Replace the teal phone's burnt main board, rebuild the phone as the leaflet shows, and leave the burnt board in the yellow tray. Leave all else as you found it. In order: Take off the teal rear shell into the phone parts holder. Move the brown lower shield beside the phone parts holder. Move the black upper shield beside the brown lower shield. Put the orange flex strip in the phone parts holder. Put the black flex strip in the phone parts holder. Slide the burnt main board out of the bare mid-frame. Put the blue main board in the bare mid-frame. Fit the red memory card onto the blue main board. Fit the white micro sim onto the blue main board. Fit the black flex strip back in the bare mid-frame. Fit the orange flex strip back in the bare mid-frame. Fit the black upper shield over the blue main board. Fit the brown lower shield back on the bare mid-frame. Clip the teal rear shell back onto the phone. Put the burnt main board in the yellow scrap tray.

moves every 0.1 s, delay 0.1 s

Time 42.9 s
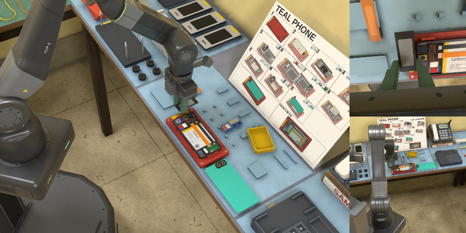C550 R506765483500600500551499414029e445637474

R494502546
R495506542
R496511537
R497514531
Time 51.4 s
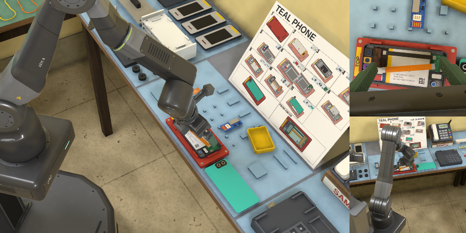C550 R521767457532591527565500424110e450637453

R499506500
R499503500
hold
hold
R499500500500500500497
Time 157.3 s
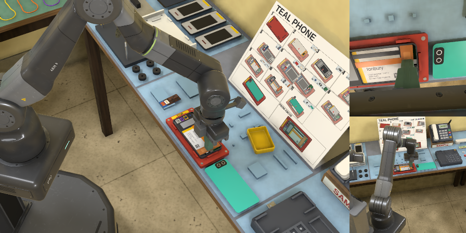C550 R527769445500600500550500414000e461646456

R498502500501499500500
R498503500
R498505500500501500500
R498506500
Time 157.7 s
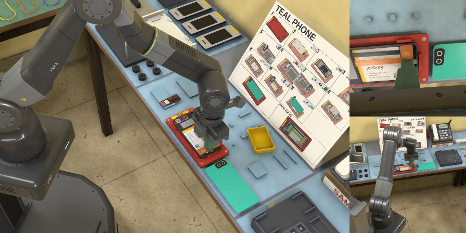C550 R527769445501600500551500414000e461646456

R498508500
hold
hold
R498500499500501501500
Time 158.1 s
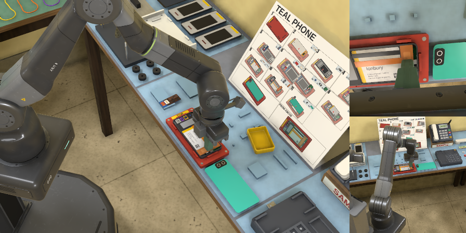C550 R527769445501600500551500414000e461646456

R499493497500505501513
R502489492500514500500
R505488488500523499526
R506491485500529500500
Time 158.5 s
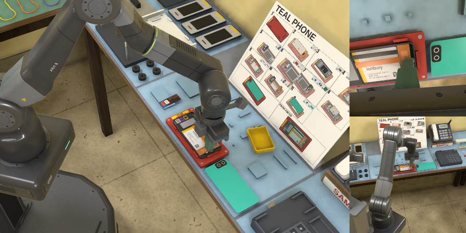C550 R527766442500600500537500407000e460645454

R507494484500531500540
R508497482500533500524
R508499481500534500518
R509499481500535500500
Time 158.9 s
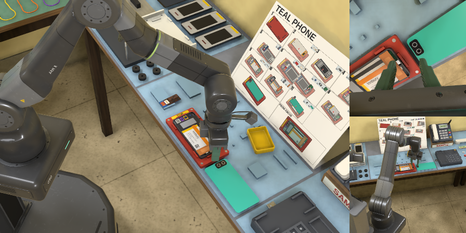C550 R531764435500600500490500401051e462646451

R508499481500536500513
R508500482500535499500
R507501483500532499512
R507502484500530500500
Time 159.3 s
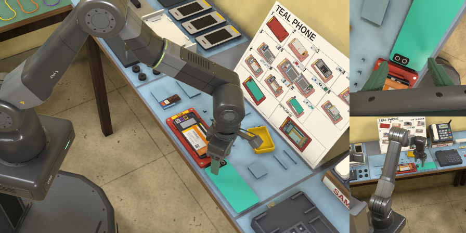C550 R534764428500600500446500416069e464648447

R507503485500528500505
R505504489500521500500
R503502493500514500500
R500501496500507500500
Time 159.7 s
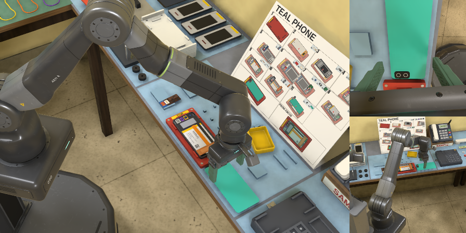C550 R538766421500600500416500446086e467652444

hold
R499499500
hold
R500500500
R502502495
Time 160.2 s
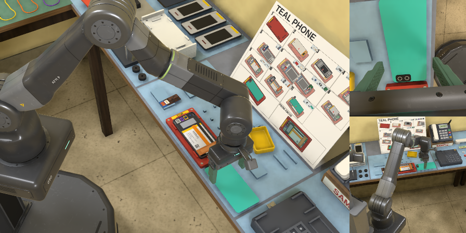C550 R538766421500600500414500449086e467652444

R505506490
R506509488
R505511489
R503510493499501499500
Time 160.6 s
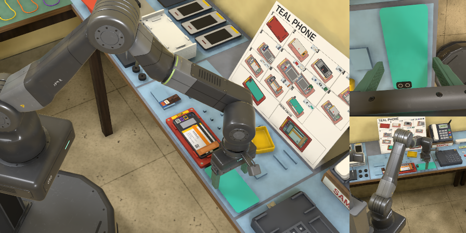C550 R540769417500600500414500449086e470655442

R500508498
R499505501500500500500
hold
hold
